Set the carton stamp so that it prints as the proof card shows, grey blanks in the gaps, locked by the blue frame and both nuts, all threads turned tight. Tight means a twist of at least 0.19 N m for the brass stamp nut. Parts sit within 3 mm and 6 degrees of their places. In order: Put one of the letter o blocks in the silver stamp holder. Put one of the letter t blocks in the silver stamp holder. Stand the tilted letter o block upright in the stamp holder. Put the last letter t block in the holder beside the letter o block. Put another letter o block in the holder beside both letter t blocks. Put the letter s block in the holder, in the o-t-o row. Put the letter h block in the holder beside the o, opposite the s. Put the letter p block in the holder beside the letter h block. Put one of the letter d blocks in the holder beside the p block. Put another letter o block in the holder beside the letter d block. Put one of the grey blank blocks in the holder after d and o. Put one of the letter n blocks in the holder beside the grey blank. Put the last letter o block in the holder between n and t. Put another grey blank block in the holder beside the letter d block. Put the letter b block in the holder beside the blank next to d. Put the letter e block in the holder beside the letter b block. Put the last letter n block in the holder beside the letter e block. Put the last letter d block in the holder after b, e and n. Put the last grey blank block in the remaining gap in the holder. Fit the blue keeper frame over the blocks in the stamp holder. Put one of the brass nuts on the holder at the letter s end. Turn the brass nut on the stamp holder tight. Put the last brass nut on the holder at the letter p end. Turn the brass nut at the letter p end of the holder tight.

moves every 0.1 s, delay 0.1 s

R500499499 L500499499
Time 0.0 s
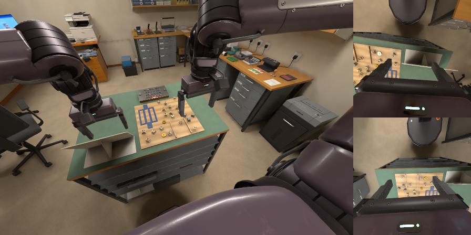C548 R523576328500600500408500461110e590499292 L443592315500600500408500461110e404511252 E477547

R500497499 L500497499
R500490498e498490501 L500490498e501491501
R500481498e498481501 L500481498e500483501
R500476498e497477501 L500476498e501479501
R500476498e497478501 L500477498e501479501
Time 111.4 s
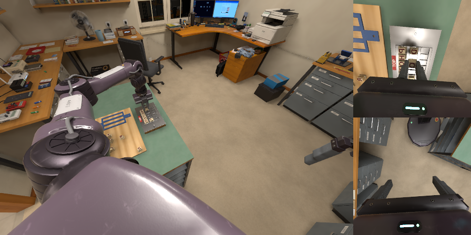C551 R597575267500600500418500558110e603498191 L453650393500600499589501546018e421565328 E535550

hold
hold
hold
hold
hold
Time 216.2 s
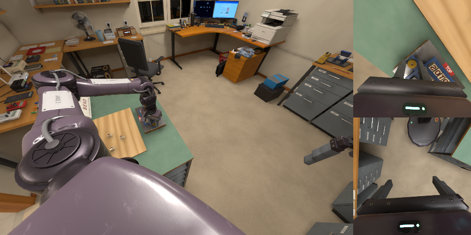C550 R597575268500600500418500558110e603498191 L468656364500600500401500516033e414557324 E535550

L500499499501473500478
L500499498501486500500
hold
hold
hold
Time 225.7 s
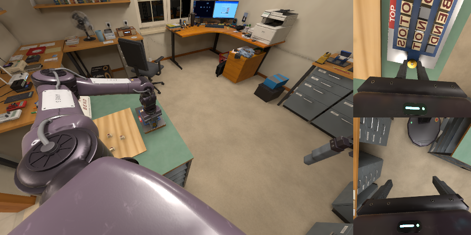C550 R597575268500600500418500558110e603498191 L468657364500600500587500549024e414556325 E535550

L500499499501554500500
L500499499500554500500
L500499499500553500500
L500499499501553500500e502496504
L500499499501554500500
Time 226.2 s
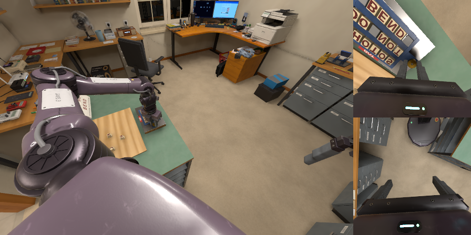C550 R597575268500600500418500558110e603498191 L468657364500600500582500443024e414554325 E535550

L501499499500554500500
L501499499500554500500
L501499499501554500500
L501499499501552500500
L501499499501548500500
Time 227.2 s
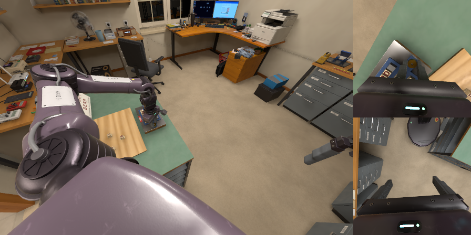C550 R597575268500600500418500558110e603498191 L468657364500600500454500411024e415553326 E535550

L501499499500500499510
L501499499500500499509
hold
hold
hold
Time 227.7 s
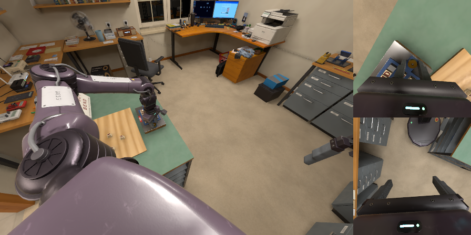C550 R597575268500600500418500558110e603498191 L469657364500600500453500412034e415553326 E535550

hold
L499499498500497500500
L499499498500486500500
L500499498500472500500
L500499498500459501500
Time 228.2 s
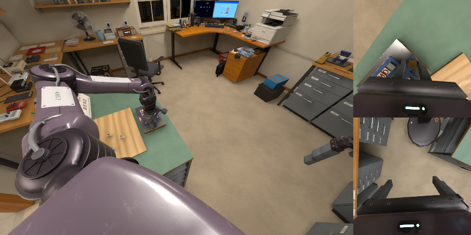C550 R597575268500600500418500558110e603498191 L468657364501600500474500403033e415553325 E535550

L500499498500450501500
L500499499500447500500
L500499499500447500500
L500499499500447500500e501499502
L500499499501446500500
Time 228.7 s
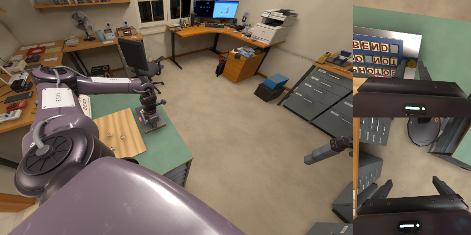C550 R597575268500600500418500558110e603498191 L468657364500600499566500424033e415554325 E535550

L501499499501446500500
L500500498500447500500
L500499499500447500500
L500499499500446500500
L500499498500446500500e501499502
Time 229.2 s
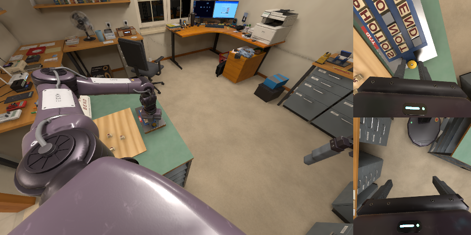C550 R597575268500600500418500558110e603498191 L468657364500600500600500506033e414555325 E535550

L500499498500446500500
L501498499500447500500
L500499498500447500500
L500499499500446500500
L500499499500446500500
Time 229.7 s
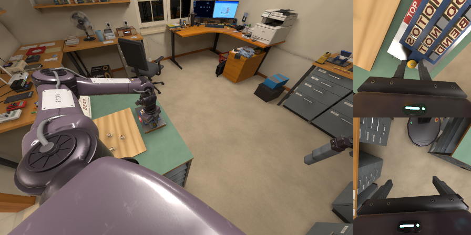C550 R597575268500600500418500558110e603498191 L468657364500600500538500593033e414556325 E535550

L500499499500446500500
L500499498500446500500e502500502
L500499499500447500500
L500499499500447500500
L500499499500446500500
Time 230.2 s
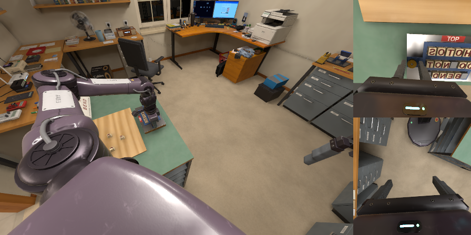C550 R597575268500600500418500558110e603498191 L468657364500600500441500581033e414557325 E535550

L500499499501447500500
L500499498500448500500e500498501
L500499498500452499500
L501498499500462500500
L500499498500473500478
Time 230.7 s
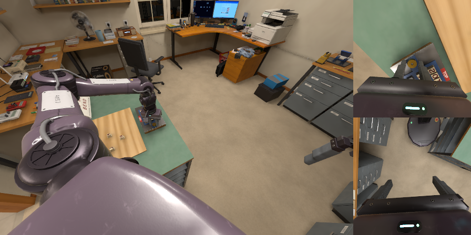C550 R597575268500600500418500558110e603498191 L468656364500600500400500509033e413556324 E535550

L500499499500486500500
hold
hold
hold
hold
L500499498500502500500
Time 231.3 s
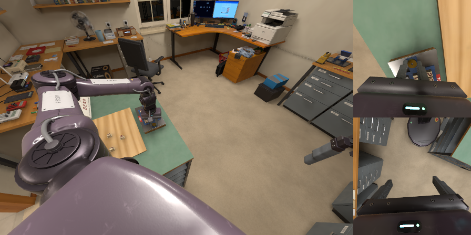C550 R597575268500600500418500558110e603498191 L468656364500600500400500491025e413557324 E535550

L500499498500514500500
L500499498500529500500
L500499498500541500500
L500499498500549500500
L500499498501553500500
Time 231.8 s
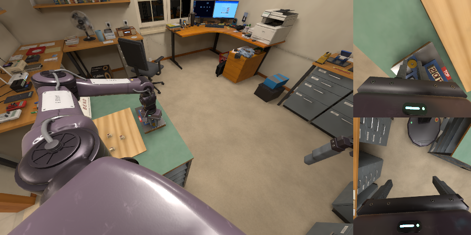C550 R597575268500600500418500558110e603498191 L468656364500600500405500530025e413557324 E535550

L500499498501553500500e502495503
L500499499500553500500
L500499499500554501500
L500499499501554501500
L500499499501554500500
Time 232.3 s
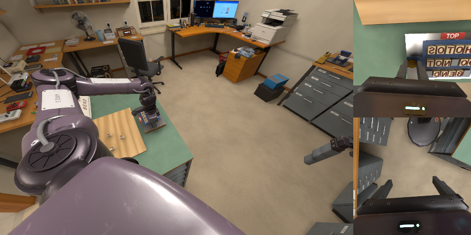C550 R597575268500600500418500558110e603498191 L468657364500600500484500599025e414556325 E535550

L500499499501554500500
L500499499501554500500
L500499499501554500500
L500499499501553500500
L500499499501553500500e502496503
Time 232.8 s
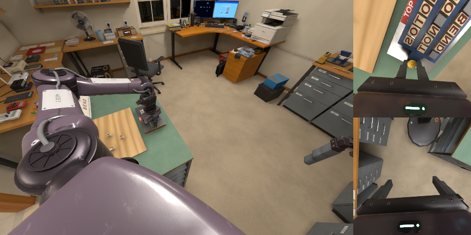C550 R597575268500600500418500558110e603498191 L468657364500600499569500572025e414556325 E535550

L500499500501554500500
L500499500501554500500
L500499500501554500500
L500499500501554500500
L500499500500553500500
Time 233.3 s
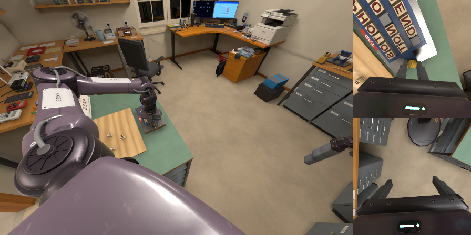C550 R597575268500600500418500558110e603498192 L468657364500600500595500469025e414555325 E535550

L501499499500553500500e502496503
L501499499501554499500
L501499499500554499500
L501499499500553500500
L501499499500552500500
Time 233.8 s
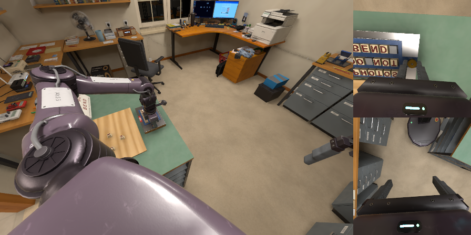C550 R597575268500600500418500558110e603498191 L468657364500600500524500403025e415554325 E535550

L501499499500549500500e502497503
L501499499500538500500
L501499499500526500500
L501499499500514500500
L501499499500505500500
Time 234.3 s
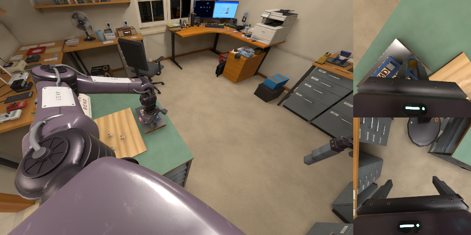C550 R597575268500600500418500558110e603498192 L468657364500600500455500411025e415553326 E535550

hold
hold
L501499498500499500510
L501499498500499500508
hold
hold
L501499499500500500500
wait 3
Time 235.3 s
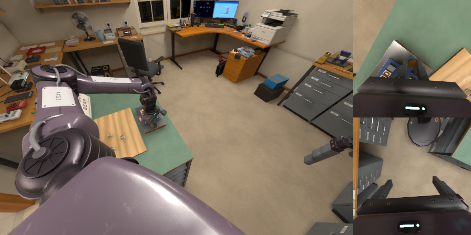C550 R597575268500600500418500558110e603498191 L468657364500600500453500412029e415553326 E535550

hold
hold
L499499498500492500500
L499499498500478500500
L500499498500465500500
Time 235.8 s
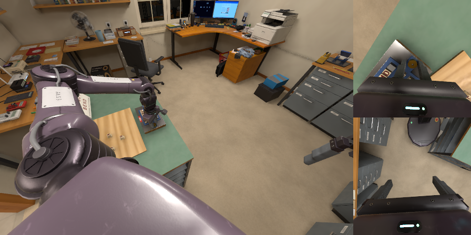C550 R597575268500600500418500558110e603498191 L468657364500600500462500408033e415553325 E535550

L500499498500454500500
L500499499500448500500e501500502
L500499499500447500500
L501499499500447500500
L500499498500446500500
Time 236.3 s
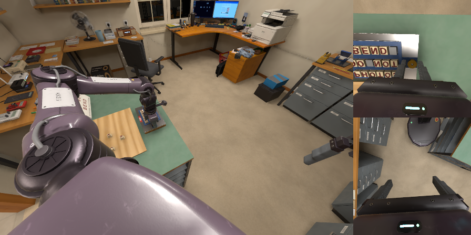C550 R597575268500600500418500558110e603498191 L468657364500600499549500413033e415554325 E535550

L500499499501446500500
L500499499500447500500e502500502
L500499498500447500500
L501499498500446500500
L500500498500446500500
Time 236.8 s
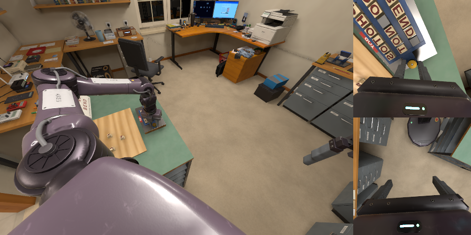C550 R597575268500600500418500558110e603498191 L468658364500600500600500496033e414555325 E535550

L500499499500446500500
L500499499500446500500e502500502
L500499499500447500500
L501498499500447500500
L500499498500446500500
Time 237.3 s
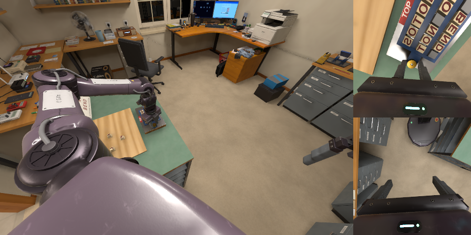C550 R597575268500600500418500558110e603498191 L468658364500600500547500588033e414556325 E535550

L500499499500446500500
L500499499500447500500
L500499499500447500500e502499503
L500499499500446500500
L501498499500446500500
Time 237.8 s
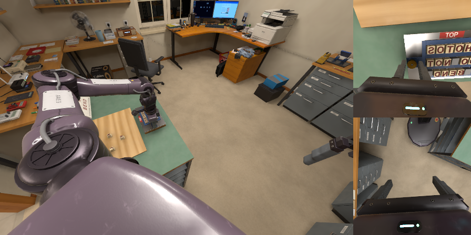C550 R597575268500600500418500558110e603498191 L468657364500600500459500591033e414556325 E535550

L500499498500446500500
L500499499500447500500
L500499498500449500500
L500499498500457500500
L500499499500468500500
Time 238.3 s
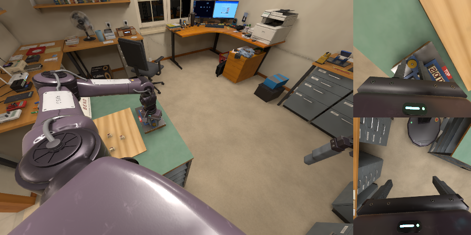C550 R597575268500600500418500558110e603498191 L468657364500600500400500509033e414557324 E535550

L500499499500480500494
L500499499500491499500e502498502
L500499498
hold
L500499498501501501494
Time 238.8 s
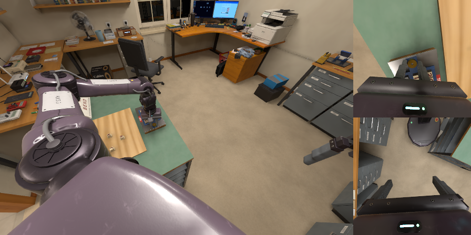C550 R597575268500600500418500558110e603498191 L468657364501600500400500491027e413557324 E535550

L500499499
L500499499500500500494
hold
L500499499500508500494
L500499499500521500500
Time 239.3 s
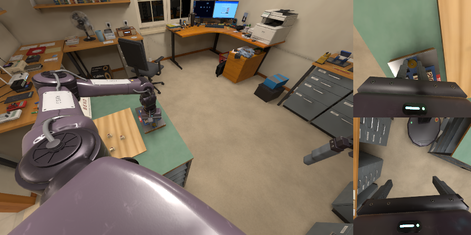C550 R597575268500600500418500558110e603498191 L468657364500600500400500496024e414557324 E535550

L500500499500535500500
L500500498500546500500
L500500498500551500504
L500500498500553500500
L500500498501554500500e502496503
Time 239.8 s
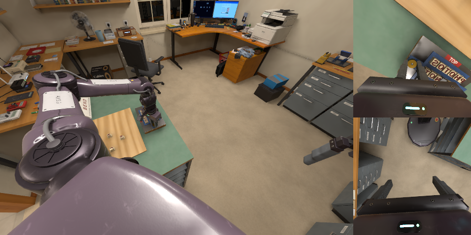C550 R597575268500600500418500558110e603498191 L468657364500600500430500572023e414557324 E535550

L500500499501554500500
L500500499500554500500
L499500499500554501500
L499501499500554501500
L499501499501553500500
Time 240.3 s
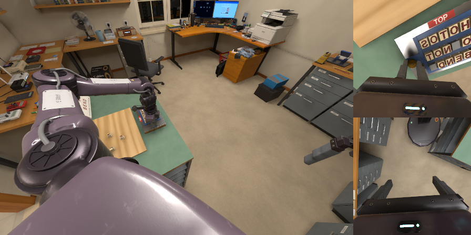C550 R597575268500600500418500558110e603498192 L468657364500600500515500599023e414556325 E535550

L500501499501553500500
L500501499500554500500e504498504
L500501499500554500500
L500501500500554500500
L500501500501554500500
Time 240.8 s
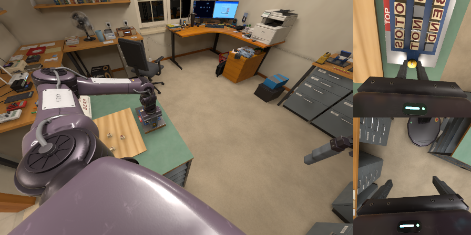C550 R597575268500600500418500558110e603498192 L468657364500600499596500529023e414555325 E535550

L500501500501554500500e502497503
L500501500501554500500
L500501500500554500500
L500502500500553500500
L501502499501552500500
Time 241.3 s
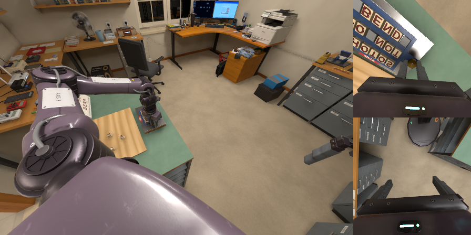C550 R597575268500600500418500558110e603498192 L468657364500600499581500442023e415554326 E535550

L501502499501545500500
L501502499500533500500e503497503
L501502499500520500500
hold
hold
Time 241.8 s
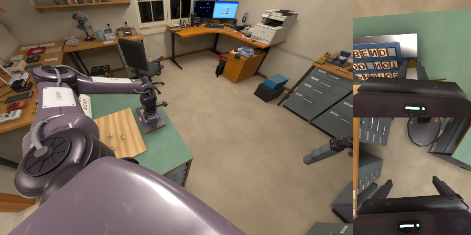C550 R597575268500600500418500558110e603498192 L468657364499600500532500405023e415554326 E535550

L501502499500500499500
hold
hold
L501502499500514500500
L501502499500527500500
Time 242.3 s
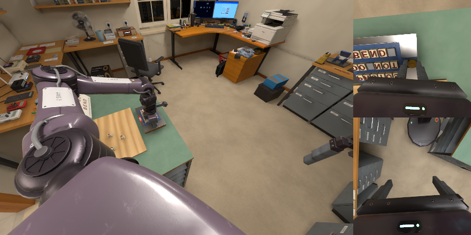C550 R597575268500600500418500558110e603498192 L468657364500600500523500403023e415554326 E535550

L501502499500528500500
L501502499500523500500
L501502499500514499500
hold
hold
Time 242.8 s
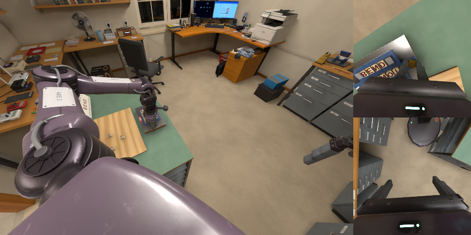C550 R597575268500600500418500558110e603498192 L468657364500600500491500400024e415554326 E535550

L501501499501512500500
L501501499501523500500
L500501499500525500500
L500501499500521500504
L500501499500512500500
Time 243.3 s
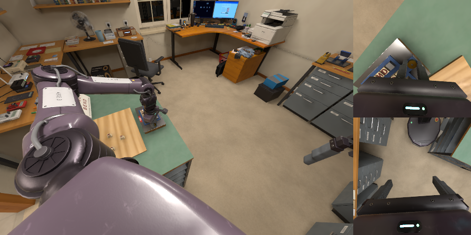C550 R597575268500600500418500558110e603498192 L468658364500600500460500408025e415554326 E535550

hold
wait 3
L500499499
L500498499501500500513
hold
hold
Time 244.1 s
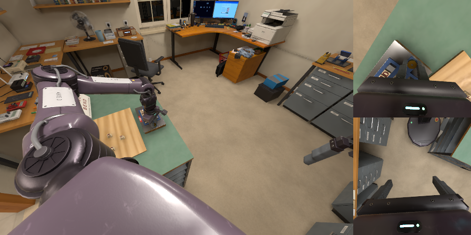C550 R597575268500600500418500558110e603498191 L468658364500600500457500410025e415554325 E535550

hold
L500497499
L500489499
L498480498500499500500
L490475496500492500500
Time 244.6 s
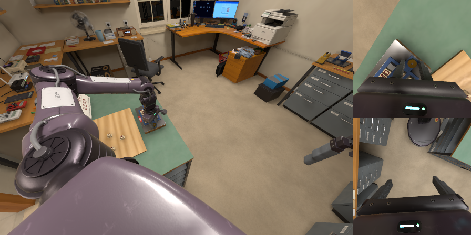C550 R597575268500600500418500558110e603498191 L468654364500600500457500410038e413553324 E535550

L478476494500482500500
L459487490500467500500
L445498487500455500500
L438504485499451500500e471512459
L438504486500450500500e474511458
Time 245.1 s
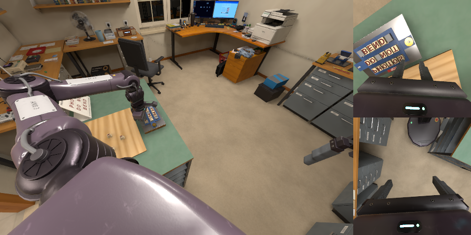C550 R597575267500600500418500558110e603498191 L451647361500600500503500400038e401555311 E535550

L439504486500449500500e479504461
L439503485500449500500e483493464
L438503485500449500500e487489469
L437503487500449501500
L437504487500449500500
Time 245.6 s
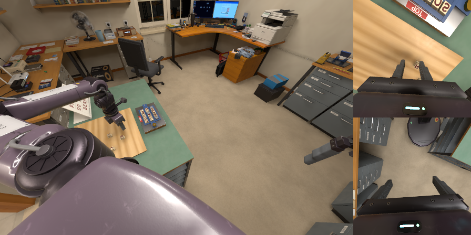C550 R597575268500600500418500558110e604498192 L414650353500600500589499454038e389555287 E535550

L438504485500449500500
L438504485500450500500
L438503486500450501500
L439503486500450501500
L443503487500452500500e500499501
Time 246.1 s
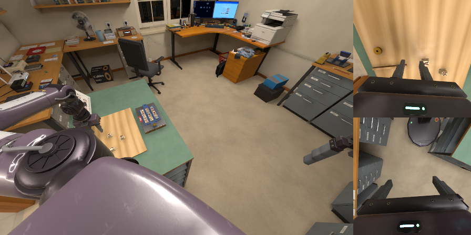C550 R598575268500600500418500558110e604498192 L380652346500600500588500548038e387555278 E535550

L450504488500459500500e501499506
L460505490500467501500
L475508494500479501500
L489510497500491501500
L497506498
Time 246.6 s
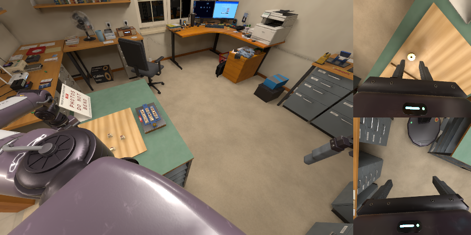C550 R598575268500600500418500558110e604498192 L358656341500600500544500590038e388556281 E535550

L500501498501500500500
L501499499501500500500
hold
hold
L500507499
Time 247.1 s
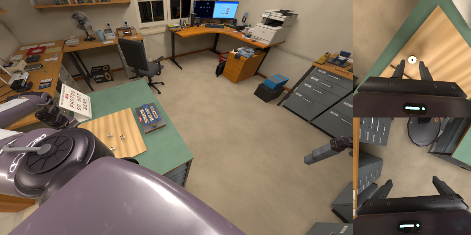C550 R598575268500600500418500558110e604498192 L358657341500600500543500590038e388556281 E535550

L501515500
L501516500
L500513499
L500507498
hold
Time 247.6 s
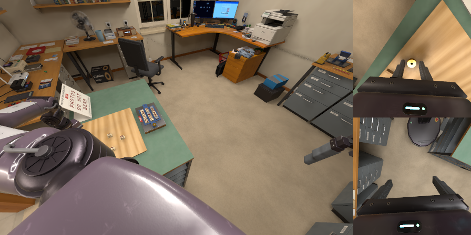C550 R598575268500600500418500558110e604498192 L358664341500600500543500590038e389558284 E535550

hold
L500499499500500500479
L500499499
hold
hold
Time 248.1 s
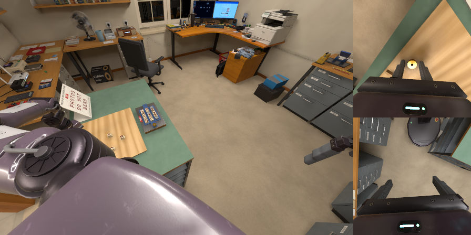C550 R598575268500600500418500558110e604498192 L358665342500600500543500590038e389558284 E535550

hold
hold
hold
hold
L501487499
L501475499500499500490
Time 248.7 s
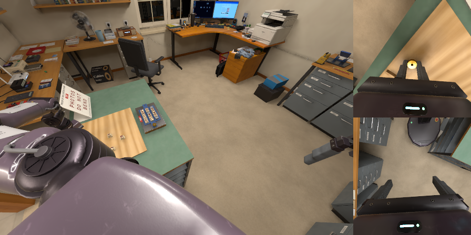C550 R598575268500600500418500558110e604498192 L358664341500600500543500590025e389557283 E535550

L505470502500496500500e498493493
L513470508500490500500e499493497
L528480520500477500500e501495508
L542492532500466500500e504498520
L549497539500461500500e506502529
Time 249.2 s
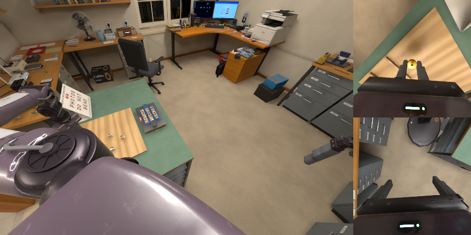C550 R598575268500600500418500558110e604498192 L364652347500600500525500597025e388555282 E535550

L550498539500460499500e509500532
L550497538500459499500
L550498536500458500500
L550497537500458500500
L550497538500459499500
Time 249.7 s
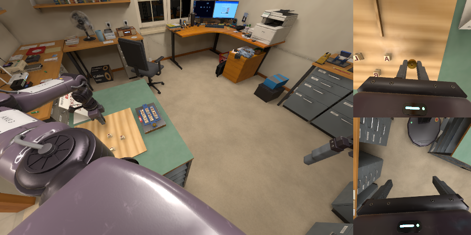C550 R598575268500600500418500558110e604498191 L394651370500600500445500584025e396555303 E535550

L550497538500459499500
L549497538500459500500
L549497538500459500500
L550497538501458500500
L549497537501459500500e548501538
